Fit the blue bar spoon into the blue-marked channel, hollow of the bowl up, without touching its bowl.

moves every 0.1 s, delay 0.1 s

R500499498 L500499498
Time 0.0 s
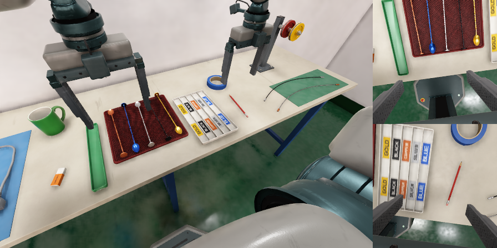C549 R548581384500600500590500544128e612495331 L457569321500600500590500545128e379512288

hold
R501498498
R503498499500501500500 L499499499
R506497498501502500500
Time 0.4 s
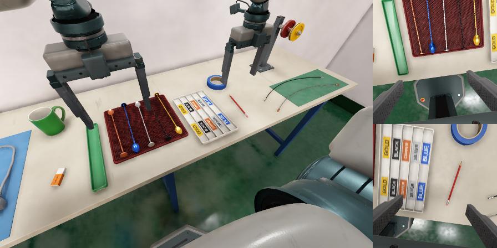C549 R548581384500600500590500544128e612496331 L457569321500600500590500545128e379512289

R509497498501503501500
R511496497501504501500
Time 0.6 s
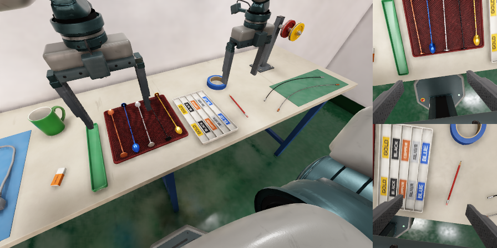C549 R549581384500600500590500544128e612496330 L457569321500600500590500544128e379512289

R514496497500504501500e510503493
R516496496500505501500e511503491
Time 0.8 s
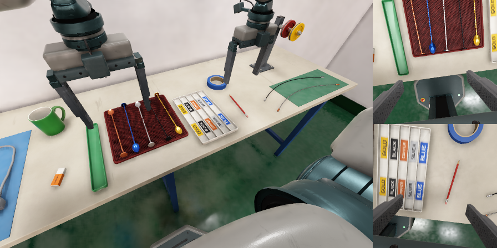C549 R550581384499600500591501542128e615497329 L457569321500600500590500544128e379512289

R518497496500506501500e513505490
R520497495500507502500e516507488
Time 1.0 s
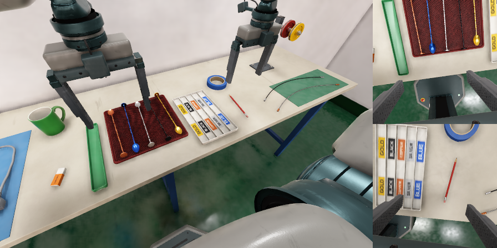C549 R553580384498600500592501540128e616497327 L457569321500600500590500545128e379512289

R521497494500507502500e518509487
R523498493500507503500e520511486
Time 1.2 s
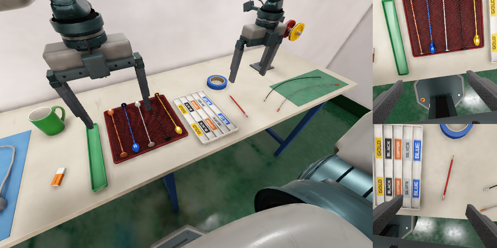C549 R556580383497600501593502536128e619498325 L456569321500600500590500545128e379512289

R523500491500508503500
R522502491499508503500
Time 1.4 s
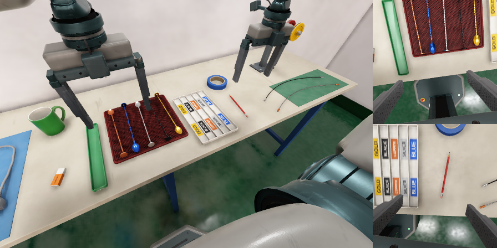C549 R560580383496600501595504532128e623500322 L456569321500600500590500544128e379512289

R521503490499508503500
R520505489498508504500e520520486
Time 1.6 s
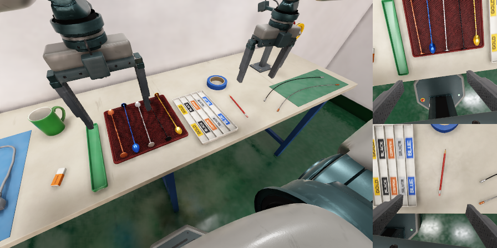C549 R564580381494600501596506528128e627503320 L456569321500600500590500545128e379512289

R518506488498508505500
R516508488498508505500
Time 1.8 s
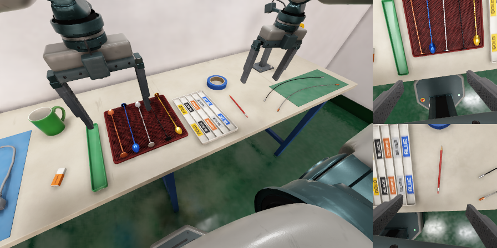C549 R567581380491600500597508523128e631507317 L456569321500600500590500544128e379512289

R513510487498507505500
R509512487497507505500
